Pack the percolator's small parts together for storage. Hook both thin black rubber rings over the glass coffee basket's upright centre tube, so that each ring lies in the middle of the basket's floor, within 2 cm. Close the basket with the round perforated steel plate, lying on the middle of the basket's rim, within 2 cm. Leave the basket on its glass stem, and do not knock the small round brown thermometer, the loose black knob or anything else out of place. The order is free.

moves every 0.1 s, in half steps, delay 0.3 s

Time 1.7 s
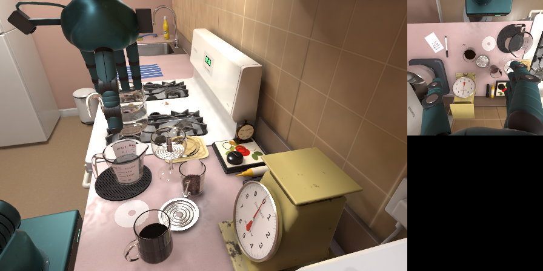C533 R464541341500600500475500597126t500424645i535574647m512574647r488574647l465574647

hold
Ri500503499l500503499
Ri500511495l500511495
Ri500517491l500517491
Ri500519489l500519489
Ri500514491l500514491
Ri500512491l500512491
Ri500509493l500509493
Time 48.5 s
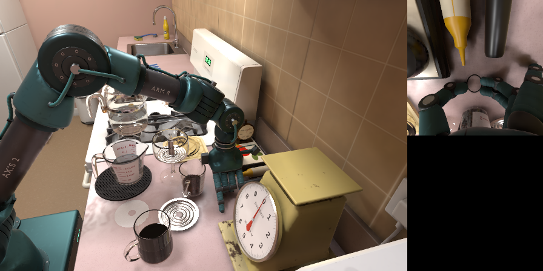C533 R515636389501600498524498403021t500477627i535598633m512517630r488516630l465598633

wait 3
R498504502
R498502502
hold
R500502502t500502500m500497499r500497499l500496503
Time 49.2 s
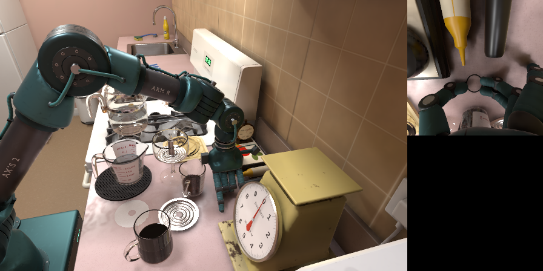C533 R515636389501600498524497403021t500477627i535596634m512517631r488516630l465597633

Ri500496503
R500500502
R500498502i500496503m500497499
R500494502
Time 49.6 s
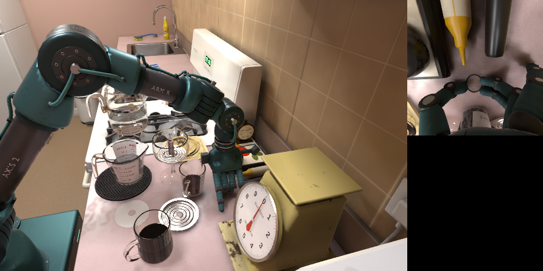C533 R515636389501600498524497403021t500477628i535595635m512516631r488516630l465596634

R500488500m500497499l500496503
R500482500
R500478500
R500476500
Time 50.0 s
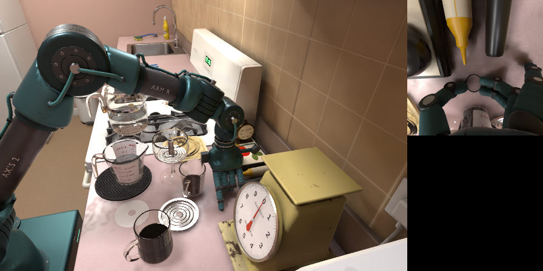C533 R515635389501600498524498403020t500477628i535593637m512516631r488515630l465593636

R500474500
R500476500
R500484500
R500494500
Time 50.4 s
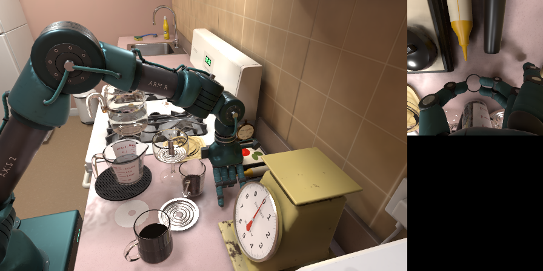C533 R515631389501600498524498403020t500477629i535592638m512515631r488515630l465591638

hold
hold
R498490500500500498500
R494474501500498496500
R490450503503494492500
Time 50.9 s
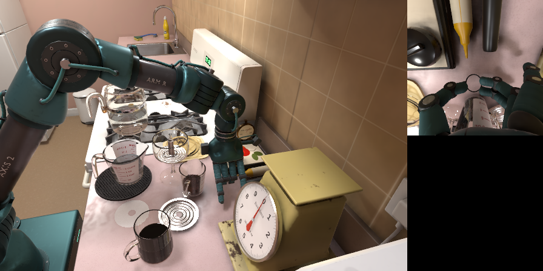C533 R515628389501600498524498403020t500477629i535592638m512515631r488515630l465591638

R486428503505492490500
R482406502507490487500
R478396502507490487500
R471394505507490487500
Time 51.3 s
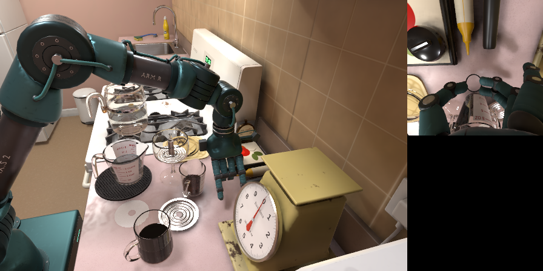C533 R514624389503600499525498403020t500477629i535592638m512515631r488515630l465591638

R461400506507488491500
R440416512506488497500
R420436516504490504500
R405462521499492512500
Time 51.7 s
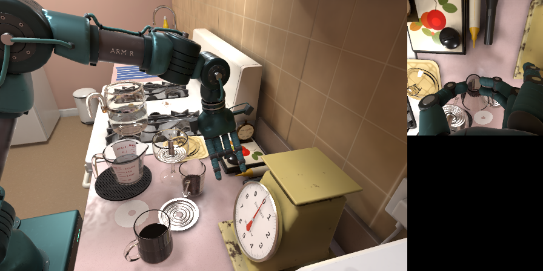C533 R509603390513599505532500405020t500477629i535592638m512515631r488515630l465591638

R399484522496492518500
R405498521496494520500
R416502518496496520500
R438504514497498514500
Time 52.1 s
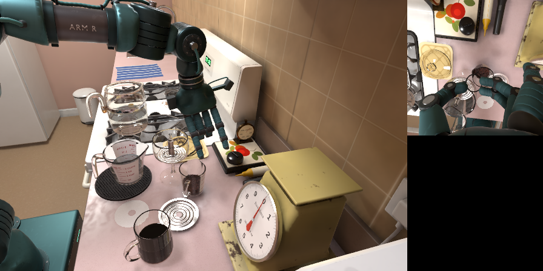C533 R494589393512599508539503408020t500477629i535592638m512515631r488515630l465591638

R463504508497498510500
R481502504
hold
hold
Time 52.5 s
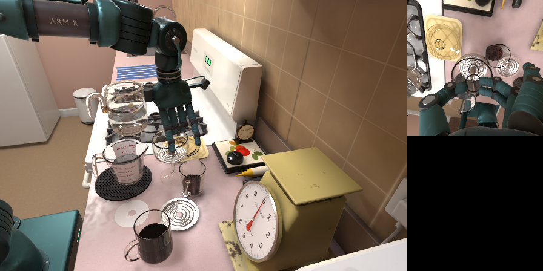C533 R477589397500600505541505409019t500477629i535592638m512515630r488514630l465591638

hold
R500510500
R500522500t500503499r500498500
R500528500
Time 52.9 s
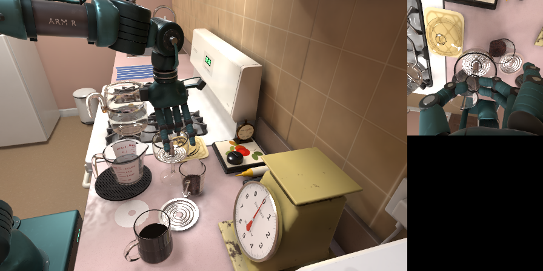C533 R475589397498600505542505409018t500477628i535592638m512514630r488514630l465591638

R500528500t500502499
R500528500
R500528500
R500524500
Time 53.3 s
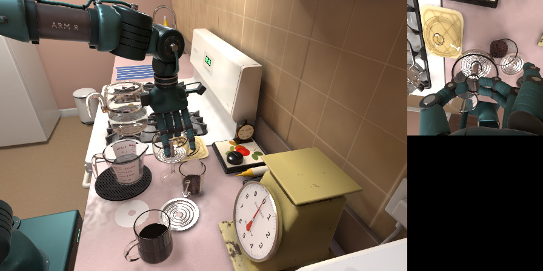C533 R475593397498600505542505409018t500478628i535592638m512514630r488514630l465591638

R500520500
hold
R500504500
hold
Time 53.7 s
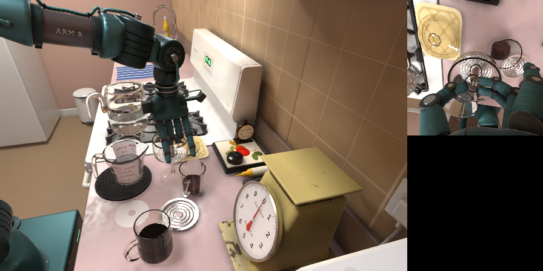C533 R475598397498600505542505409018t500478628i535592638m512514630r488514631l465591638

hold
hold
Rr500500499l500501499
Rt500499500i500505497m500503500r500504500l500505496
Rt500497500i500509493m500508500r500508500l500510493
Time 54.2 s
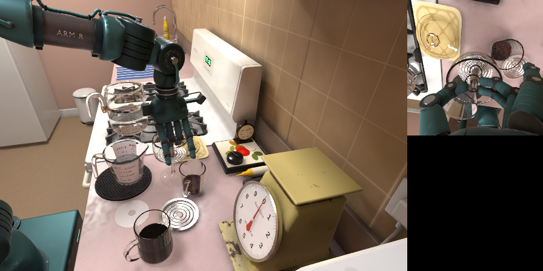C533 R475600397498600505542505409018t500478628i535592638m512514630r488514631l465591638

Rt500496500i500510492m500509500r500509500
Rt500496500i500505495m500509500r500509500l500507494
Rm500506500r500507500
Ri500504496m500504500
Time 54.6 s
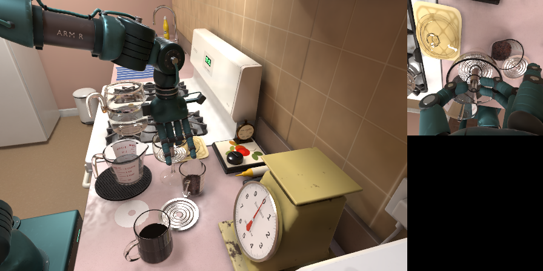C533 R475599397498600505542505409022t500477628i535598633m512518630r488518630l465598633

Ri500504496l500504496
Ri500507494l500504496
Rr500501501l500504496
Ri500504496m500500501r500500501
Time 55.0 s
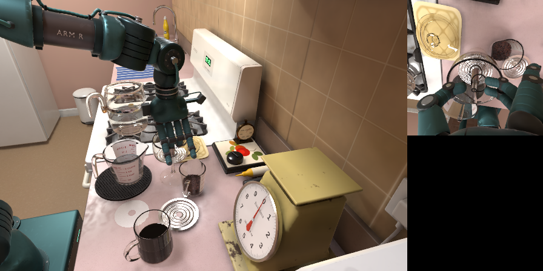C533 R475599397498600505542505409032t500475628i535598633m512526630r488525630l465598633

Rm500499501
Rr500499501
Rm500498500l500504496
Rr500499500
